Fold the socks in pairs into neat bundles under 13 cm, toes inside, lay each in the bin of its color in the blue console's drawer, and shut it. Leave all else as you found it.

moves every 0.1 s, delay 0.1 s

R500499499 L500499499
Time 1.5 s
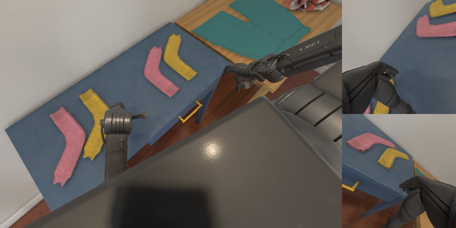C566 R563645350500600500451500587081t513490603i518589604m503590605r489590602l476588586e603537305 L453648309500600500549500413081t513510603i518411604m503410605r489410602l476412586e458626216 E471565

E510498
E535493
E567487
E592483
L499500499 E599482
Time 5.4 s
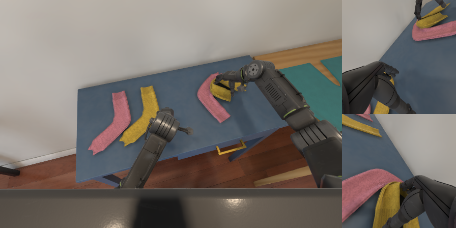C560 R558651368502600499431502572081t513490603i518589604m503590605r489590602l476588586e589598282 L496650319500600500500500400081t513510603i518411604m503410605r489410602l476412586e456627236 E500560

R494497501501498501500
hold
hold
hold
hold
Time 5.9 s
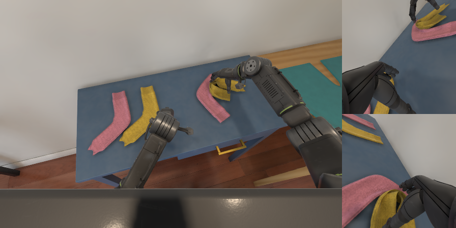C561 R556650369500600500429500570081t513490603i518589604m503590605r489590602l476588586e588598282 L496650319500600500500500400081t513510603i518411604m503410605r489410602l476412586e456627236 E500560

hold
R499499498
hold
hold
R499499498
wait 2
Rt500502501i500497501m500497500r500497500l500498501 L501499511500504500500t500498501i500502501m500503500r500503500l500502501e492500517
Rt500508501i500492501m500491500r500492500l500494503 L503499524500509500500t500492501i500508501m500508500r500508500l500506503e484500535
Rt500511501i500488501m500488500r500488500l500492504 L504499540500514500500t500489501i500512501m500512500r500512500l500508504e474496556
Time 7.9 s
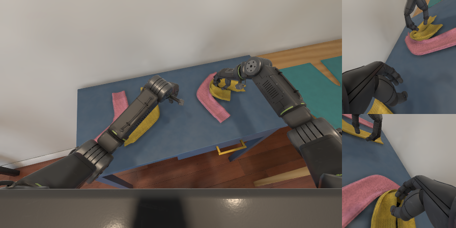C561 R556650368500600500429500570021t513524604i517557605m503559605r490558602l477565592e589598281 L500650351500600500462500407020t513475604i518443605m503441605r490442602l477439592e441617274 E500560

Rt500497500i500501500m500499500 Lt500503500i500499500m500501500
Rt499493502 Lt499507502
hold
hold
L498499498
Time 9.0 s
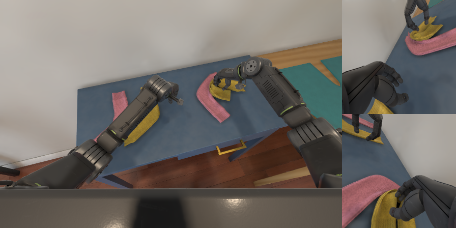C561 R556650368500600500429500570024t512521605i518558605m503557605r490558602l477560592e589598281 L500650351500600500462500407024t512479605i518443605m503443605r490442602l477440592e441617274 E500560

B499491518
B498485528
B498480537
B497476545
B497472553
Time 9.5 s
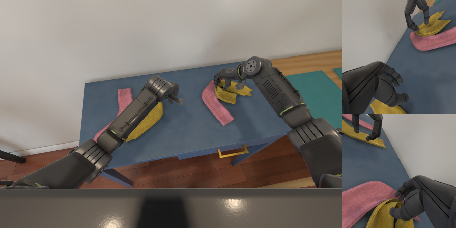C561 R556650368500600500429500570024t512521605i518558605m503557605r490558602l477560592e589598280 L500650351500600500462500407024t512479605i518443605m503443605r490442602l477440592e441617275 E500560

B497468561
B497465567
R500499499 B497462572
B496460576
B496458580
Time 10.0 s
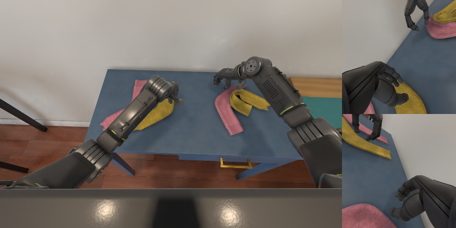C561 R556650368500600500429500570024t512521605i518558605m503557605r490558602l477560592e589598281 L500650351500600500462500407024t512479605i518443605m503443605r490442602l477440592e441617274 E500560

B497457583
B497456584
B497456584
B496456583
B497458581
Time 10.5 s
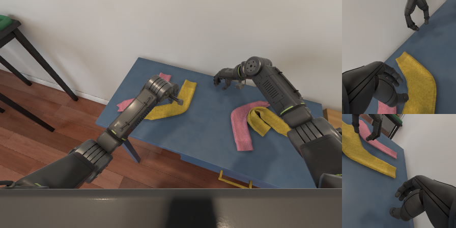C561 R556650368500600500429500570024t512521605i518558605m503557605r490558602l477560592e589598281 L500650351500600500462500407024t512479605i518443605m503443605r490442602l477440592e441617274 E500560

B497460577
B497462572
B496464567
B497468561
B497472554
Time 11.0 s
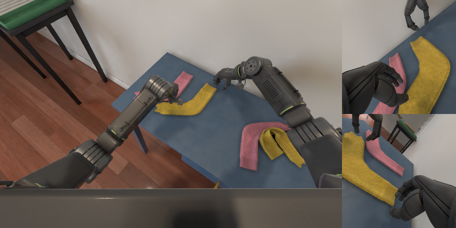C561 R556650368500600500429500570024t512521605i518558605m503557605r490558602l477560592e588598281 L500650351500600500462500407024t512479605i518443605m503443605r490442602l477440592e440617274 E500560

B497476546
B498481538
B498485528
B499490519
B499495509
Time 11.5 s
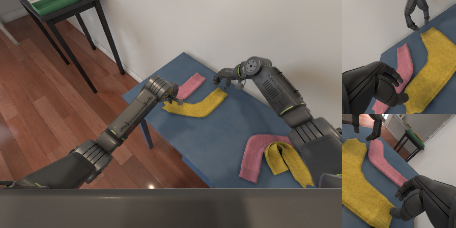C561 R556650368500600500429500570024t512521605i518558605m503557605r490558602l477560592e588598281 L500650351500600500462500407024t512479605i518443605m503443605r490442602l477440592e440617274 E500560

hold
hold
hold
hold
R499507499 L500507499e497498503
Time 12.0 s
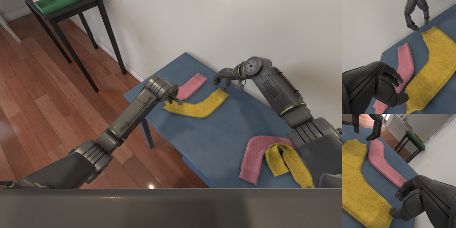C561 R556650368500600500429500570024t512521605i518558605m503557605r490558602l477560592e589598281 L500650351500600500462500407024t512479605i518443605m503443605r490442602l477440592e441617274 E500560

R499515499500499500500 L500515498e494497504
R498522499 L500522498500499500500e495498503
R498524500 L500525498
R498522500 L499523498
R499519499 L499520498
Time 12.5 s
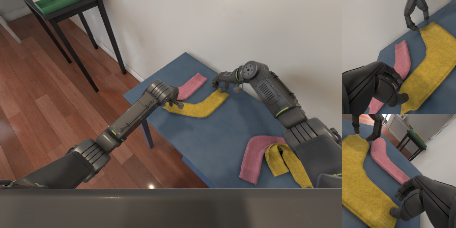C561 R556657368500600500428500569024t512521605i518558605m503557605r490558602l477560592e586600282 L500657350500600500463500407024t512479605i518443605m503443605r490442602l477440592e439617274 E500560

R499515499 L499516499
R499512499 L499512499
R499508499 L499508499
hold
hold
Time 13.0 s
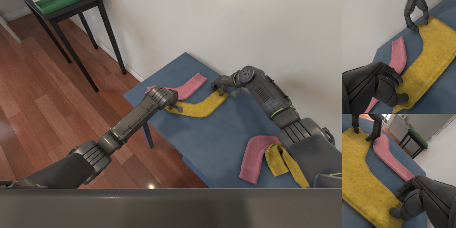C560 R556662369500600500428500569024t512521604i518558605m503557605r490558602l477560592e583601283 L500662351500600500463500407024t512479605i518442605m503443605r490442602l477440592e440617274 E500560

hold
R498502499t501503500i500499500m500498500r500497500l500498500 L501502500t500497500i500501500m500502500r500503500l500503500
R497502498t501505500i500496500m500496500r500495500l500495500 L502503500t500495500i500504500m500504500r500505500l500505500
Rm500496500r500495500 Lr500505500l500505500
Rt501505500i500496500m500496500r500494500l500495500 L502503500t501495500i500504500m500504500r500505500l500505500
R498502499t501505500i500496500m500496500r500494500l500494500 Lt501495500i500504501m500504501r500505500l500505500
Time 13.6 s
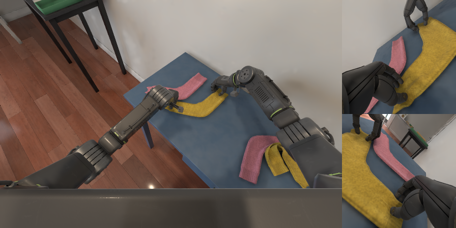C560 R555662369500600500428500569019t512523605i518555605m503554605r490554602l477556592e583601283 L501662351500600500463500407019t511476605i518445605m503446605r490446602l477444592e441617274 E500560

Rt501505500i500496500m500496500r500494500l500494500 Lt501494500m500504501r500505500l500505500
R498502499t501506500i500496500m500496500r500494500l500494500 L500503500t501494500i500505500m500505500r500505500l500506500
R498502499t501506499i500496500m500496500r500494500l500494500 L500503500t501494500i500507500m500506500r500506500l500506500
R498502499t501506499i500496500m500495500r500494500l500494500 Lt501494500i500507500m500505500r500506500l500506500
R498501499t501506500i500496500m500495500r500494500l500494500 L500502499t501493500i500507500m500505500r500506500l500506500
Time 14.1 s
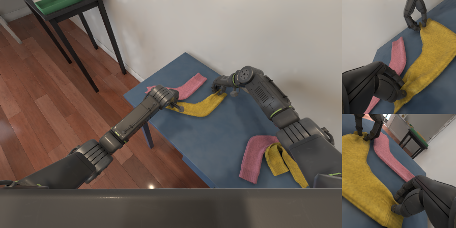C560 R555662369500600500428500569008t512528605i518549605m503548605r489545603l477547592e583601283 L501662351500600500463500407006t512470605i517452606m503453605r490454602l476453592e441617275 E500560

R498496497i500495500m500495500l500495500 L500498497499500501500t501493500i500508498m500506500r500506500l501506500
R499490493t501505500i500495500m500495500r500497499 L501491494498500501500t501491499m500506500
R501477488499500499500t501507500i500494500m500495500 L502478489495500502500t501494498i500504499m500503499e493494509
R502463482t501508499i500494498m500495499 L503463483493500502500t502484496i499509497m500505498e486486518
R503449476499500499500t501509498i500497499m500498499 L504449477491500503500t502477493i498513495m501506497e481477529
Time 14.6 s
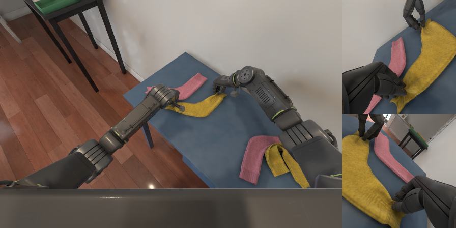C561 R555658366501600500428501570000t512532606i518544606m503542606r489538602l476540592e588601279 L502658349499600497463497407000t512468606i518457606m503458606r489462603l477460592e439616275 E500560

R503441472498499498500t501515496i499492498m501494498 L506440474490501504500t503473490i498515494m501507496e473459546
R504439472t502523493i499489496m501493497 L506439473489501504500e466435562
R503445474t502527490i498487494m501491496 L503445475489500505500e467421565
R502461481498500499500 L498463482491499504500e477433549
R501477488 L496479489
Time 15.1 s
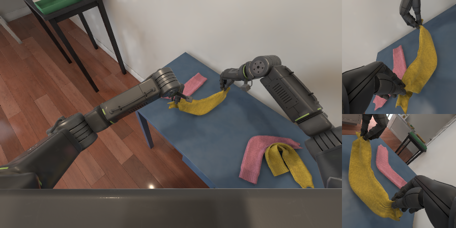C561 R556637357503600498428503569000t513534606i522541605m504541607r489538602l476540592e600595273 L505637340495599486463485408000t512466606i517456606m503458606r490462603l477461592e428595295 E500560

Ri494489495 L496491494
hold
hold
hold
hold
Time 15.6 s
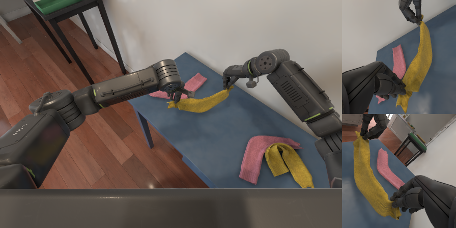C561 R557634355503600497428504569000t513535606i523541605m504541607r489538602l476540592e601594273 L504634338493598482464480409000t512466606i517456606m503458606r490462603l477461592e427590298 E500560

hold
hold
hold
hold
hold
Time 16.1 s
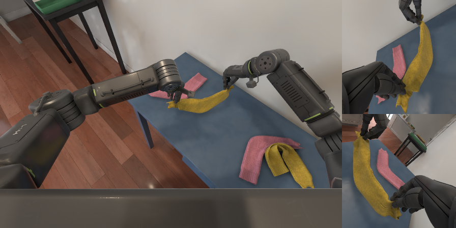C561 R557634355503600497428504569000t513535606i523541605m504541607r489538602l476540592e601594273 L504634338493598482464480409000t512466606i517456606m503458606r490462603l477461592e427590298 E500560

B501500496
B501501490
B502501482
B504501475
B505501468
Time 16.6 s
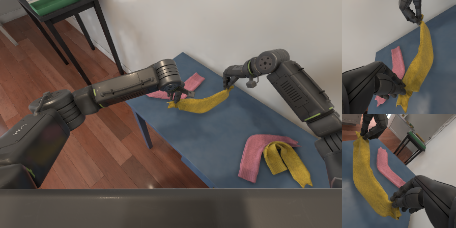C561 R557634355503600497428504569000t513535606i523541605m504541607r489538602l476540592e602594272 L504634338493598482464480409000t512466606i517456606m503458606r490462603l477461592e428590299 E500560

B506502461
B506502454
B507503448
B508503442
B510503437
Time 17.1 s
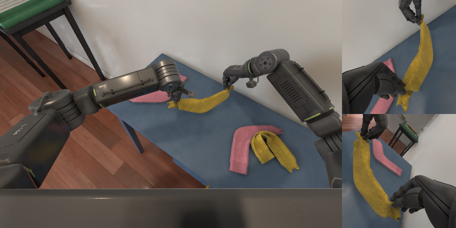C561 R557634355503600497428504569000t513535606i523541605m504541607r489538602l476540592e602594271 L504634338493598482464480409000t511466606i517457606m503458606r490462603l477461592e428590300 E500560

B510503432
B510503428
B511503424
B512503420
B512503417
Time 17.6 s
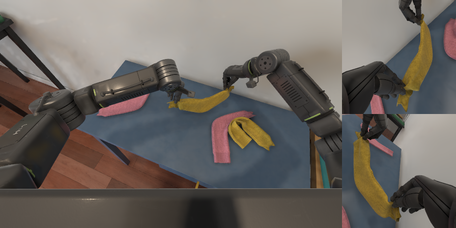C561 R557634355503600497428504569000t513535606i523541605m504541607r489538602l476540592e601594273 L504634338493598482464480409000t511466606i517457606m503458606r490462603l477461592e427590298 E500560

B512503416
B512504415
B513504414
B513504413
B513503414
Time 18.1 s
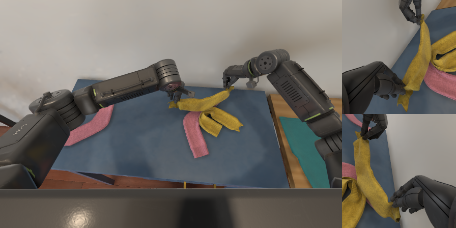C561 R557634355503600497428504569000t513536606i523541605m504541607r489538602l476540592e602594270 L504634338493598482464480409000t511466606i517457606m503458606r490462603l477461592e429590301 E500560

B512503415
B512503417
B511504420
B511504424
Lt505476491 B511503427
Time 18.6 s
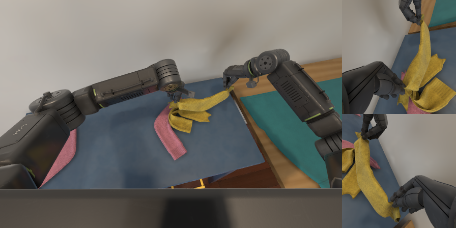C561 R557634355503600497428504569000t513536606i523542605m504541607r489538602l476540592e602594270 L504634338493598482464480409000t510465605i517459605m503458606r490462603l477461592e429590300 E500560

B510503431
B509503436
B508503441
B508502447
B507502453
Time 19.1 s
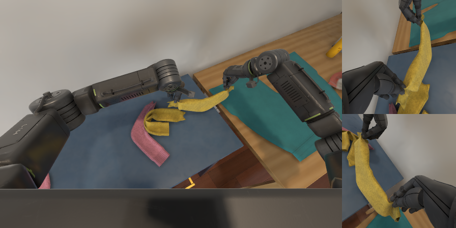C561 R557634355503600497428504569000t513536606i523542605m504541607r489538602l476540592e602594271 L504634338493598482464480409000t509464605i517459605m503457606r490462603l477461592e428590299 E500560

B506502460
B505502466
B504501474
B503501481
B501500489
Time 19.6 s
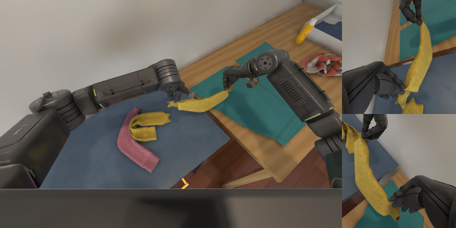C561 R557634355503600497428504569000t513536605i523542605m504541607r489538602l476540592e601594272 L504634338493598482464480409000t509464605i517460605m503457606r490462603l477461592e427590298 E500560

hold
hold
hold
hold
hold
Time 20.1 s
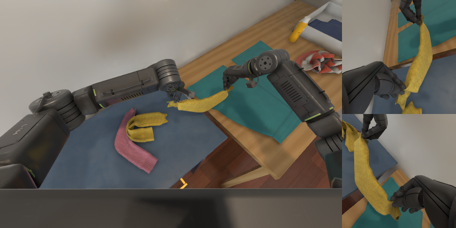C561 R557634355503600497428504569000t513536605i523542605m504541607r489538602l476540592e601594273 L504634338493598482464480409000t509464605i517460605m503457606r490462603l477461592e427590298 E500560

B497503497
B488511491
B477521482
B468531474
B461538469
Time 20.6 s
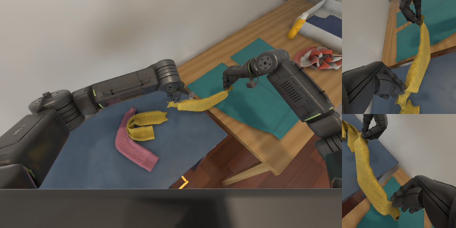C561 R556634354503600496428504569000t513536605i523542605m504541607r489538602l476540592e599594270 L503634337493598481464480409000t509464605i517460605m503457606r490462603l477461592e425590295 E500560

B458541466
B458541466
B463537470
B470529476
B480519483
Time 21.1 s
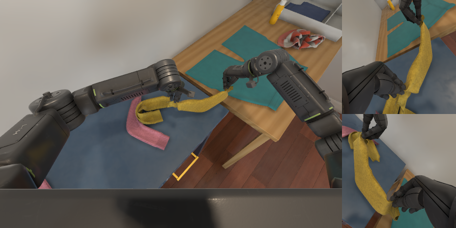C560 R557633356503600497428504569000t513536605i523542605m504541607r489538602l476540592e600595272 L504633338493598482464481409000t509464605i517460605m503457606r490462603l477461592e427590298 E500560

B490509492
hold
hold
hold
hold
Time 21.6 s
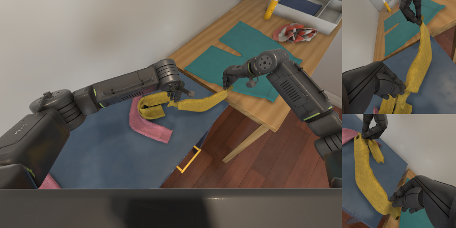C561 R557634355503600497428504569000t513536605i523542605m504541607r489538602l476540592e600594273 L504634338493598481464480409000t509464605i517460605m503457606r490462603l477461592e427590297 E500560

hold
hold
hold
hold
hold
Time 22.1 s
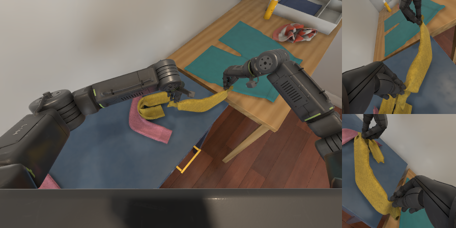C561 R557634355503600497428504569000t513536605i523542605m504541607r489538602l476540592e601594273 L504634338493598482464480409000t509464605i517460605m503457606r490462603l477461592e427590298 E500560

hold
hold
hold
R490489491499503500500 L489490495500502500500e487487504
R480480481498505499500 L478480491499505500500e473473506
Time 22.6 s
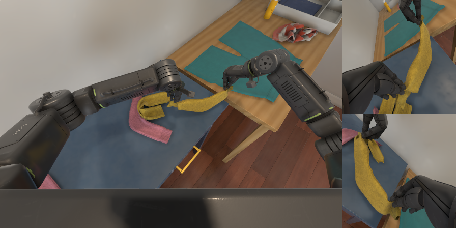C561 R556633355503600497428504569000t513536605i523542605m504541607r489538602l476540592e601594273 L503633338493598482464480409000t509464605i517460605m503457606r490462603l477461592e426590298 E500560

R465474468496509499500e508492498 L461474485498509501500e454457505
R452474456495513498500e511483502 L447474480498512501500e443448499
R444479449493515498500e511476508 L438479476497515501500e437444491
R440485445492516499500e507474515 L435485474496516502500e437449481
R439491443492517500500e500475522 L434490474496516502500e441462472
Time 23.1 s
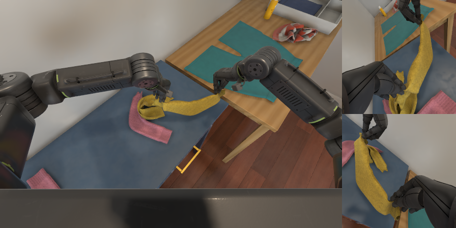C561 R539625339505599490440511579000t513537605i523542605m504541607r489538602l476540592e605588274 L485625331489598482450478416000t508464605i517461604m503456607r490462603l477461592e406572297 E500560

R439495443492517500500e491478528 L435495474496515502500e444474465
R439498443492517500500e482480535 L436497474496516502500
R438499443492517500500e472481541 L437499474496516502500
R436499443492517501500e462478547 L438499474497516502500e457490452
R436499443492517501500e451468554 L439500474497516502500
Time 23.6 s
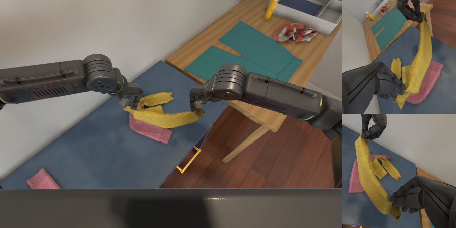C561 R515624318501598479459519589000t513537605i523542605m504541607r489538602l476540592e598581287 L460624322482596480435473429000t508464605i517462604m503456607r490462603l477461592e386564281 E500560

R436500443492517501500e439457558 L440500473497516503500
R437500444492517501500e426451556 L441499473498516503500
R438500444492518501500e414450549 L442499473498516503500
R437501445492518501500e404455538 L443500473498516503500
R436506445493518502500e398460526 L443506473498516503500
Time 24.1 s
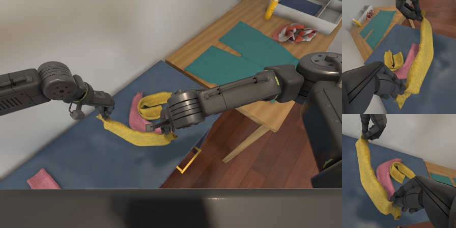C561 R492624298494595470478528594000t513537605i523542605m504541607r489538602l476540592e577568304 L439624313476595482423470444000t508464605i517462604m503456607r490462603l477461592e376560265 E500560

R436513446493518502500e396473512 L445513473498516503500
R441522450494516502500e411501500 L450521475498515503500
R448530455494514502500e427521491 L457529478498513503500
R458537464495512502500e446536486 L466536482499510503500
R469542474497509503500e463541484 L476541488499508502500
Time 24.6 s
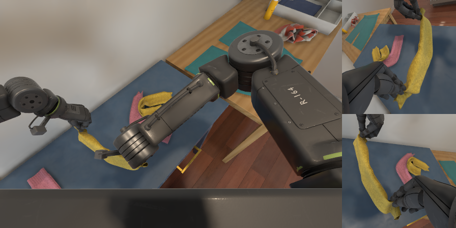C560 R469631279485592465497535593000t513537605i523542605m504541607r489538602l476540592e541561310 L420631304469594485415466461000t508463605i517463604m503455607r490462603l477461592e371556249 E500560

R486541492498506502500e490544487 L491541501
R501538509e514542491 L504539515
R514537522e531541493 L514537525
R520536528e532527496 L519535529
R521536527e525513499 L519534528
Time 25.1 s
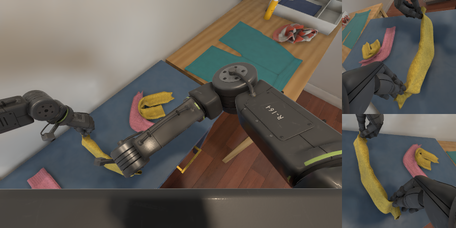C561 R466647280481591463503538592000t513537605i523542605m504541607r489538602l476540592e540579305 L418648308467593486413464466000t508463605i517463604m503455607r490462603l477461592e373562257 E500560

R519533523e518505500 L517532525
R515529516e513504500 L513528519
R511523511 L509522513
R508515505 L506514507
hold
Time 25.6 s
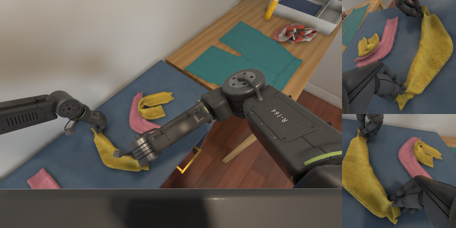C561 R471658287481591463503538592000t513537605i523542605m504541607r489538602l476540592e544581305 L422658316467593486413464466000t508463605i517463604m503455607r490462603l477461592e378568266 E500560

hold
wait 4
R501499500 L502499499
R502499500
L502499499
hold
